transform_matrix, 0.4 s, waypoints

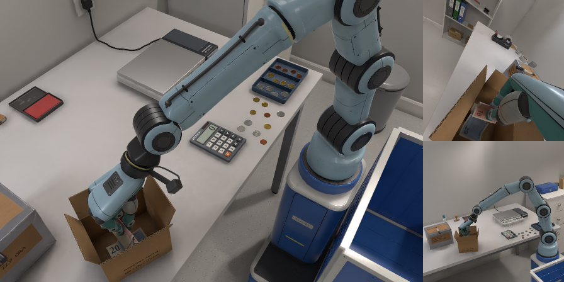R 547 613 118, 0 0 -100, 39 92 0, 0, tips 18 46 150, 20 61 149, 7 53 74, -12 51 67, -26 49 61. Camera 181 830 850, 35 -55 -75, -83 -55 1
matrix: -0.921 0.391 -0.005 0.547 0.391 0.921 -0.003 0.613 0.003 -0.005 -1.000 0.118; gripper: 0.000; thumb: 0.018 0.046 0.150; index: 0.020 0.061 0.149; middle: 0.007 0.053 0.074; ring: -0.012 0.051 0.067; little: -0.026 0.049 0.061

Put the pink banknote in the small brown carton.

matrix: -0.920 0.391 -0.006 0.547 0.391 0.920 -0.004 0.612 0.004 -0.006 -1.000 0.072; thumb: 0.019 0.061 0.145; index: 0.022 0.049 0.145; middle: 0.007 0.053 0.076; ring: -0.012 0.050 0.067
